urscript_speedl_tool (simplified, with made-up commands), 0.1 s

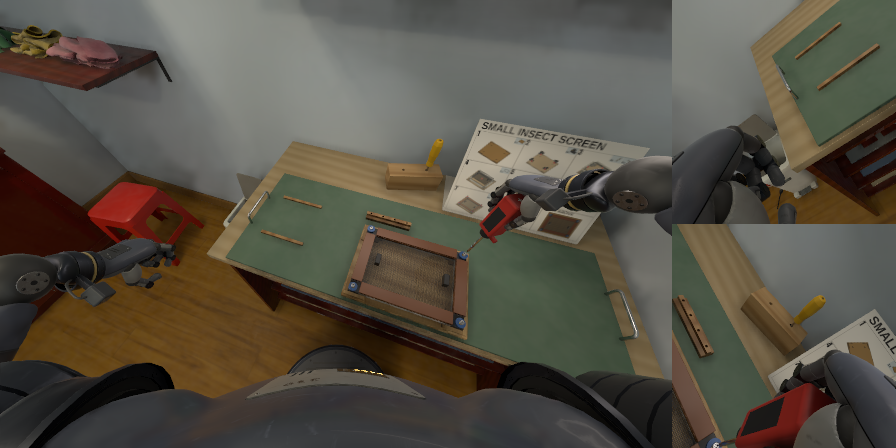R 375 405 306, 2 100 0, -18 1 98, 36, tips 14 20 124, 21 70 125, 4 72 125, -13 67 121, -28 67 109. L -404 499 212, 0 100 0, -29 0 -96, 8, tips 17 -30 107, 18 -63 108, 6 -44 74, -10 -40 66, -21 -39 59. Base. Head 0 55. Camera 1456, 0 82 57, 100 0 0

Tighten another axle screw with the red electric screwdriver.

right: speedl(in_tool([0.006, -0.003, 0.032, 0.00, 0.00, 0.00]), a=5)
right: rq_move(201)
right: set_thumb([0.000, 0.000, 0.000])
right: set_index([0.000, 0.000, 0.000])
right: set_middle([0.000, 0.000, 0.000])
right: set_ring([0.000, 0.000, 0.000])
right: set_little([0.000, 0.000, 0.000])
left: speedl(in_tool([0.000, 0.000, 0.000, 0.00, 0.00, 0.00]), a=5)
left: rq_move(234)
left: set_thumb([0.000, 0.000, 0.000])
left: set_index([0.000, 0.000, 0.000])
left: set_middle([0.000, 0.000, 0.000])
left: set_ring([0.000, 0.000, 0.000])
left: set_little([0.000, 0.000, 0.000])
set_base([0.000, 0.000, 0.00])
set_head([0.00, 0.00])
